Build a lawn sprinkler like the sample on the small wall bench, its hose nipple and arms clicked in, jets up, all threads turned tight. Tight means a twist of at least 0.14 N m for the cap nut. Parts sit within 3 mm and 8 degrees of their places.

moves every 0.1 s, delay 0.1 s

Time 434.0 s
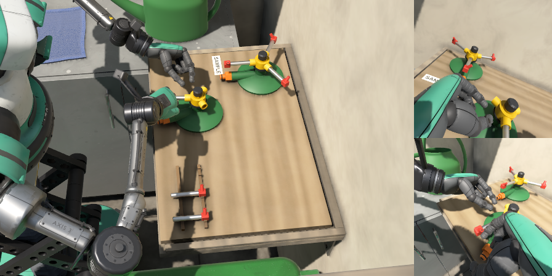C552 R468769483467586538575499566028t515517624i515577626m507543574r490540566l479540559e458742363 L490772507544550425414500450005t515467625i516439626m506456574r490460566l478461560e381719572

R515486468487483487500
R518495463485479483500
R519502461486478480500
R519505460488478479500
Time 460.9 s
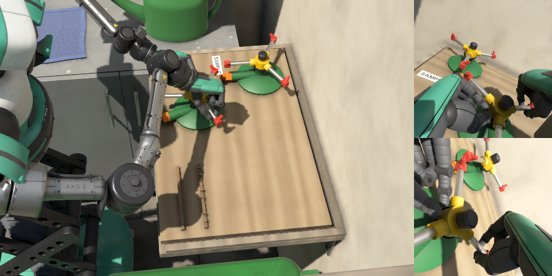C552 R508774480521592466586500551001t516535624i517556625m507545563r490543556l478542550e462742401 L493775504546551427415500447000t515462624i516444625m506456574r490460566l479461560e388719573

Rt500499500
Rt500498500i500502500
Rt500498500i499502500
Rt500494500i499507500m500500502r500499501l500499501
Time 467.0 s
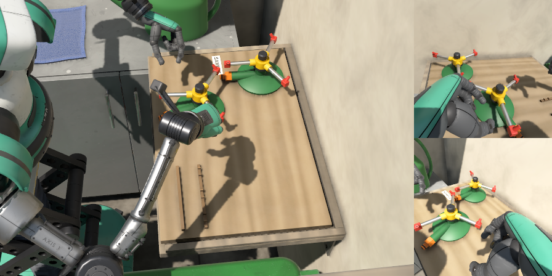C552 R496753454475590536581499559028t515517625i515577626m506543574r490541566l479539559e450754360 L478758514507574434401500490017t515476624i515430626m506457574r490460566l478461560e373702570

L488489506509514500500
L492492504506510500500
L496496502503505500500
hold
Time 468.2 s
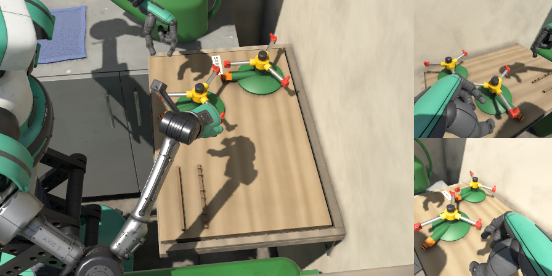C552 R496753454475590536581499559028t515517625i515577626m506543574r490541566l479539559e450754360 L473754517496582443400500508017t515476624i515430626m506457574r490460566l478461560e371703569

done
